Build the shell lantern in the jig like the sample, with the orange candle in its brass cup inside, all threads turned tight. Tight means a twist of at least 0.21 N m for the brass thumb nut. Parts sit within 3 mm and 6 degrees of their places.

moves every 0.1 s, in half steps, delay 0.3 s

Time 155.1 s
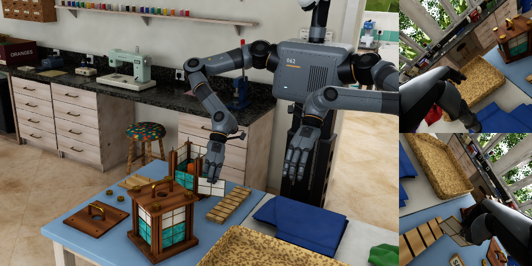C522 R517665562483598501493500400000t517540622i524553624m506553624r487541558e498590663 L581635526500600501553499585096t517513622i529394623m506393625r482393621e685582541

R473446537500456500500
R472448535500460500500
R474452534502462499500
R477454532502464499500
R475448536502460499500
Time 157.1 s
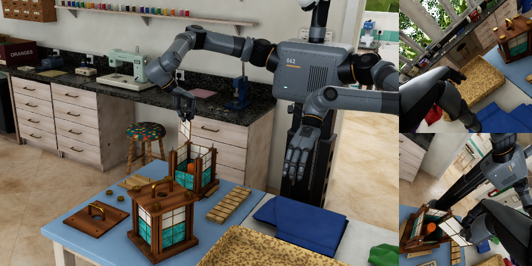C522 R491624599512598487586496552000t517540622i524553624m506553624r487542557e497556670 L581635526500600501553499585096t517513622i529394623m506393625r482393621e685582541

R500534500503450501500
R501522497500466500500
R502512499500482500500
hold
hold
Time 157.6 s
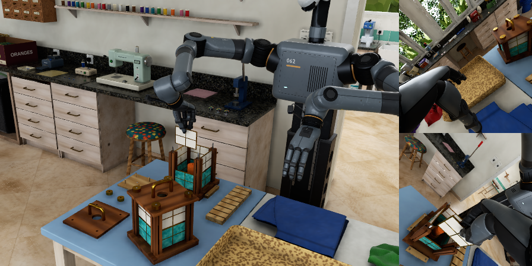C522 R491635599518598497546494588000t517540622i524553624m506553624r487542557e496562658 L581635526500600501553499585096t517513622i529394623m506393625r482393621e685582541

hold
Rt506534481i498479489m500484491r500501500
R500500500
hold
hold
R500508500
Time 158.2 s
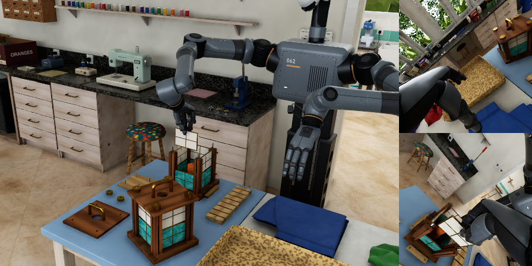C522 R491636599518598498542494591000t517540622i524553624m506553624r487542557e496563657 L581635526500600501553499585096t517513622i529394623m506393625r482393621e685582541

R497518499
R497524499
R500526500
R503522501
R501512502
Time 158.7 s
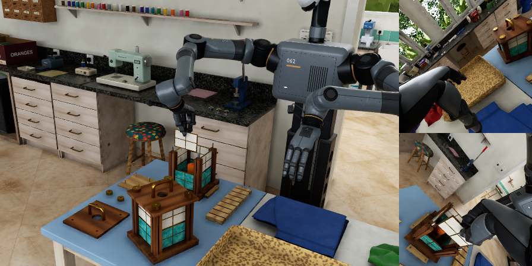C522 R491638599518598498542494591000t517540622i524553624m506553624r486543557e496564656 L581635526500600501553499585096t517513622i529394623m506393625r482393621e685582541

R500504500
hold
R500500500
hold
hold
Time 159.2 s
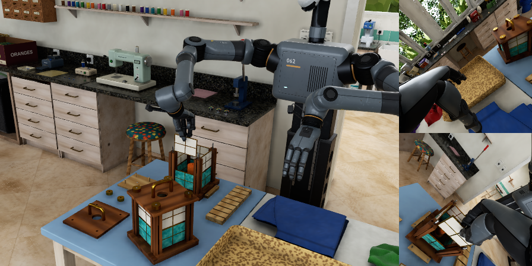C522 R491643599518598498542494591000t517540622i524553624m506553624r486543557e496566655 L581635526500600501553499585096t517513622i529394623m506393625r482393621e685582541

R500504500
R500508500e501496493
R501512502
R500510500
R500508500
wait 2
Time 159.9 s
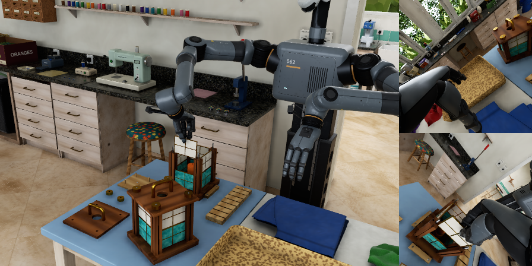C522 R491645599518598498542494590000t517540622i524553624m506553624r486543557e496566655 L581635526500600501553499585096t517513622i529394623m506393625r482393621e685583541

R500518500
R502538499
R502556499
R500564500
R501554502
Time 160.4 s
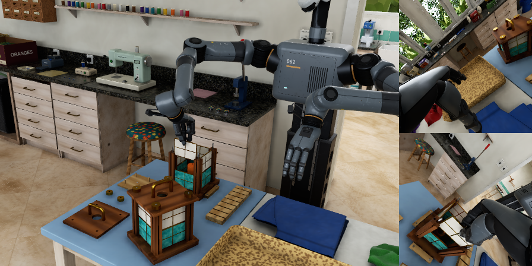C522 R491649599518598498542494590000t517540622i524553624m506553624r486543557e496568654 L581635526500600501553499585096t517513622i529394623m506393625r482393621e685583541

R501534502
R500520500
R501514502
hold
hold
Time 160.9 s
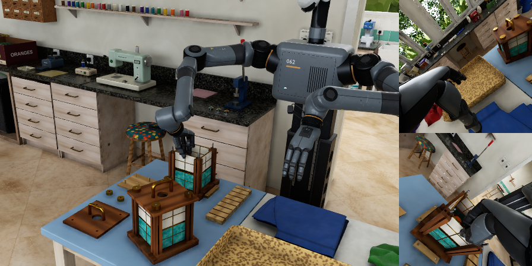C522 R491662599518598498542494590000t517540622i524553624m506553624r486543557e497575651 L581635526500600501553499585096t517513622i529394623m506393625r482393621e685583541

hold
Rt503518492i499489495m500492495
R500498500t501500500i500499500m500499500
Rt500499500i500501500m500501500
Rt500499500i500501500m500502500
Rt500499500i500502500m500502500
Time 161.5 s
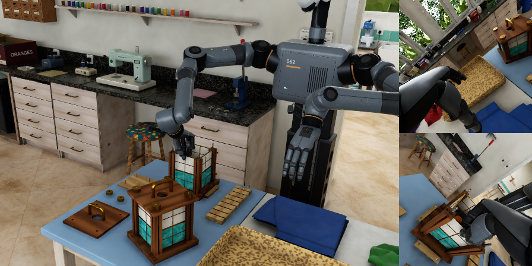C522 R491664599518598498542494590000t517539622i524554625m506553624r486543557e497576650 L581635526500600501553499585096t517513622i529394623m506393625r482393621e685583541

Rt500498500i500502500m500503500
Rt500494500i501507499m500507500r500499504
R500496500m500506500r500498506
R500484500t500497501i500504500r500497507
R500468500r500499505
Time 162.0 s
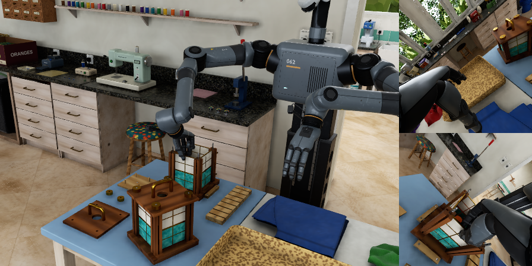C522 R491663599518598498542494590004t517536623i524556625m506556624r486543557e497576650 L581635526500600501553499585096t517513622i529394623m506393625r482393621e685583541

R502442499r500500504e496464511
R501424502
R501426502r500500502
R500442500
R500462500
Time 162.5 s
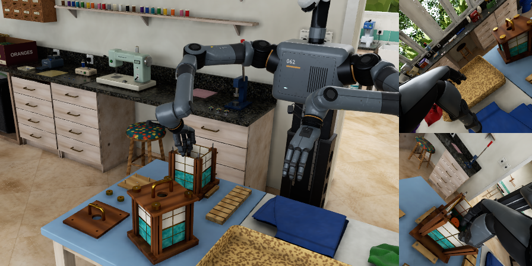C522 R491656599518598498542495590014t517532624i525562625m506562624r487540565e497571652 L581635526500600501553499585096t517513622i529394623m506393625r482393621e685583541

R500480500
R500492500
hold
R500500500
hold
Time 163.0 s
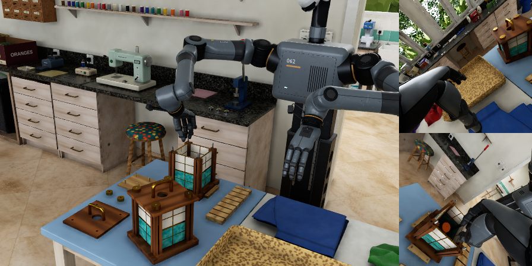C522 R491642599518598498542495591014t517532624i525562625m506562624r487540566e496565656 L581635526500600501553499585096t517513622i529394623m506393625r482393621e685583541

B498500500
B489500500
B475500500
B463500500
B461500500
B470500499
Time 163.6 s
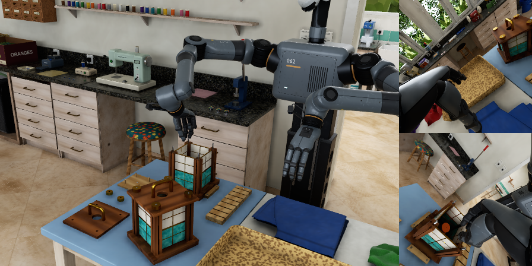C522 R492642600518598498542494590014t517532624i525562625m506562624r487540566e497565657 L582636527500600501553499585096t517513622i529394623m506393625r482393621e686582543

B486500499
B497500497
L486514478503500497500 B502500492
L492508488 B502500484
B501500476
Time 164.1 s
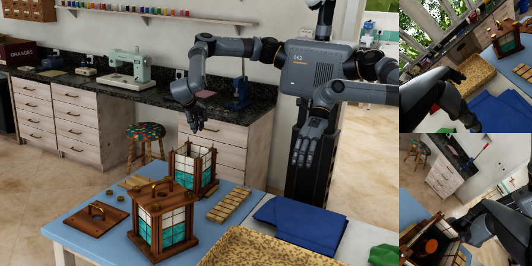C522 R502640617517598497542496591013t517532624i525562625m506562624r487540566e506565671 L592633545499600500553501585096t517513622i529394623m506393625r482393621e694582556

B499500469
L503492512 B499500463
R499500503 B500500458
B500500453
B500500447
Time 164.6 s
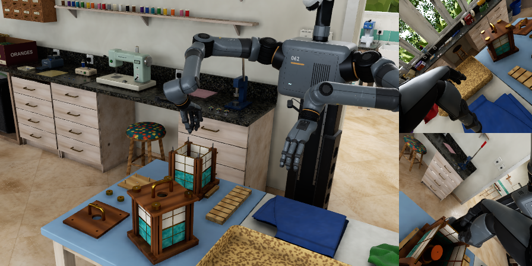C522 R497642624517598497548494587013t517532624i525562625m506562624r487540566e506565679 L582635545501600501558499581096t517513622i529394623m506393625r482393621e685582552

B500500442
L501496506 B500500437
B500500433
R499500503 B500500428
B500500425
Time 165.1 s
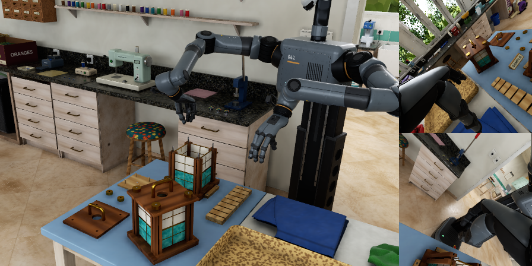C522 R490642650517598494564494577013t517532624i525562625m506562624r487540566e509565704 L558635557501600501573498569096t517513622i529394623m506393625r482393621e662583545

B500500422
B500500420
L502498504 B500500418
B500500417
B500500416
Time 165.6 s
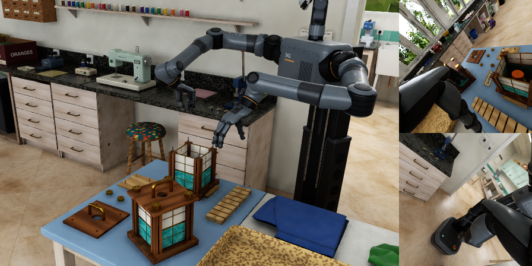C522 R490642691514598489582494556013t517532624i525562625m506562624r487540566e523565738 L530635583501600501589499546096t517513622i529394623m506393625r482393621e626583543

B500500416
B500500417
B500500418
B500500420
B500500422
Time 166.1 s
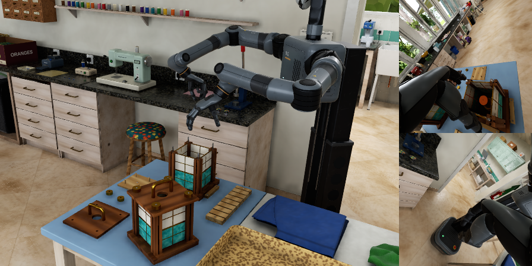C522 R504642736510598485596494528013t517532624i525562625m506562624r487540566e550565769 L507635621501600500599499516096t517513622i529394623m506393625r482393621e586583552

B500500425
B500500428
B500500432
B500500436
L501500497 B500500441
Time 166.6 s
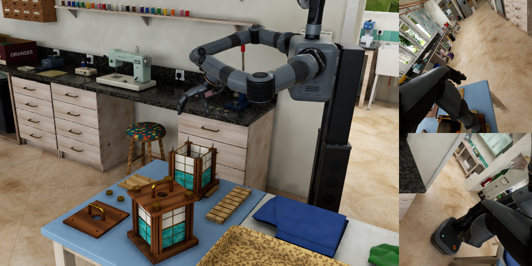C522 R529642773505598483600494498013t517532624i525562625m506562624r487540566e583565791 L498635661501600500599499486096t517513622i529394623m506393625r482393621e552583572

B500500446
B500500452
R498500496 B500500458
B500500464
B500500470
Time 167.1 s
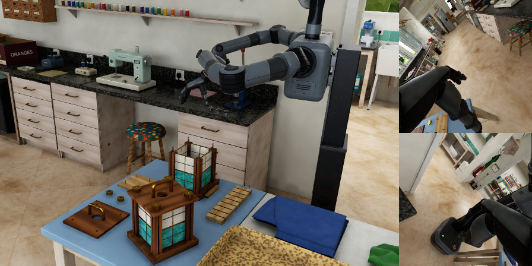C522 R557642795501598482596495474013t517532624i525562625m506562624r487540566e613565800 L500635694501600500593499462096t517513622i529394623m506393625r482393621e531583595

B500500477
L499500498 B500500484
R497498499 L498500496 B500500490
hold
B505500500
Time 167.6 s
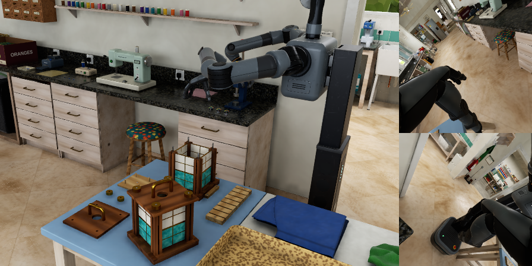C522 R573642804498598482592495461013t517532624i525562625m506562624r487540566e630565801 L504635712501600499587499450096t517513622i529394623m506393625r482393621e522583609

B513500501
B523500501
B531500501
L493504503 B538500501
B545500501
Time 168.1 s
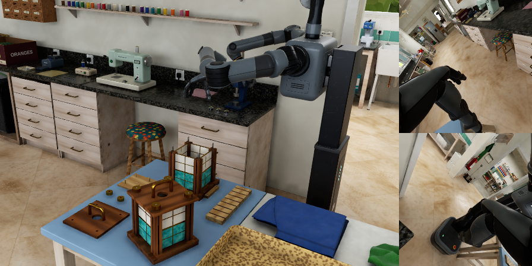C522 R574641806498598482591495460013t517532624i525562625m506562624r487540566e630565803 L503635715501600500586499449096t517513622i529394623m506393625r482393621e519582613

B551500501
B556500501
B560500501
L497502503 B562500501
B563500501
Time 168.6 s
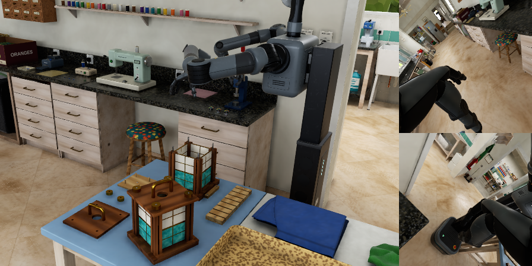C522 R554642818498598482591495460013t517532624i525562625m506562624r487540566e610565814 L483635726501600500586499449096t517513622i529394623m506393625r482393621e500582623

B563500501
B561500501
B558500501
B555500501
B550500501
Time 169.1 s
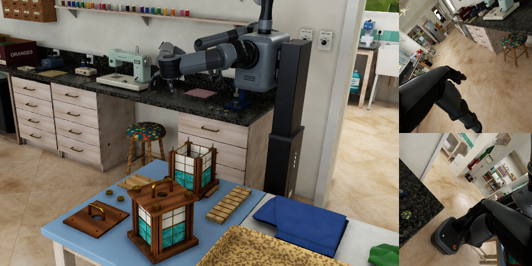C522 R523642835498598482592494460013t517532624i525562625m506562624r487540566e580565831 L453635743501600499586499449096t517513622i529394623m506393625r482393621e470582640

B544500501
B537500500
B529500500
B521500500
B513500500
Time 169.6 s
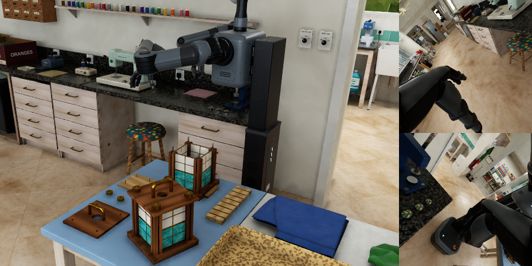C522 R497642850498598482592494460013t517532624i525562625m506562624r487540566e554565846 L427635758501600499586498450096t517513622i529394623m506393625r482393621e445582655

B505500501
B500500504
B500500509
B501500516
B502500524
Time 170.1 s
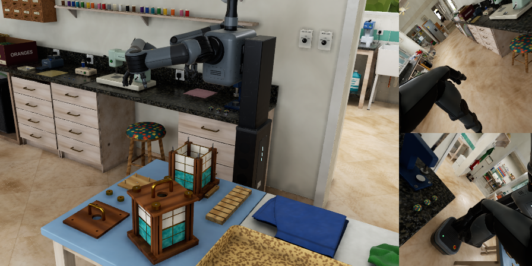C522 R488642855499598482592494461013t517532624i525562625m506562624r487540566e545565851 L418635763501600499586498450096t517513622i529394623m506393625r482393621e436582660

R495502498 L495502498 B502500530
B503500535
B504500540
B504500545
B504500550
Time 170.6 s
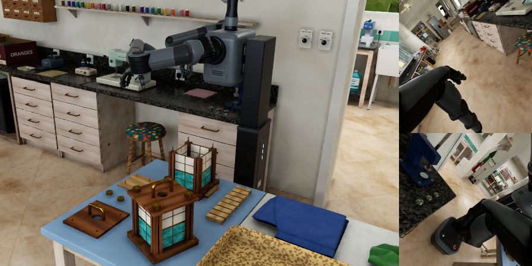C522 R479642850499598482594495467013t517532624i525562625m506562624r487540566e536565851 L416635753501600499590499456096t517513622i529394623m506393625r482393621e440582652

R497500499 B505500554
B505500559
B505500564
L501500497 B506500569
B506500572
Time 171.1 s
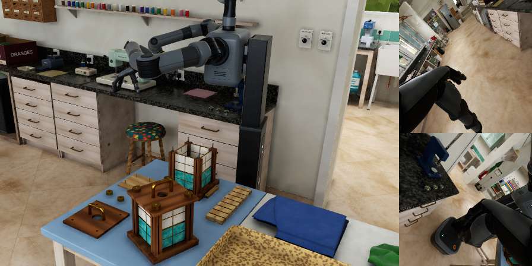C522 R455642836503598482599495484013t517532624i525562625m506562624r487540566e511565847 L410635730501600500596499473096t517513622i529394623m506393625r482393621e452582634

L501500497 B506500575
B507500578
B507500580
R499500498500498500500 B507500582
B507500584
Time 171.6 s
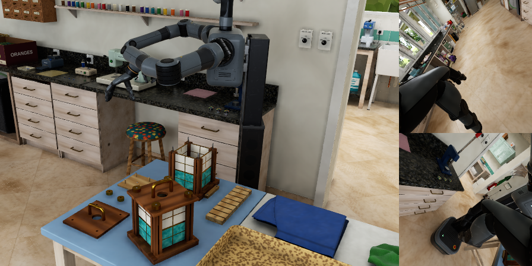C522 R425642808507598484599494511013t517532624i525562625m506562624r487540566e476565833 L410635694501600500600499499096t517513622i529394623m506393625r482393621e476582613

B508500585
B508500586
B508500586
B507501586
B507501585
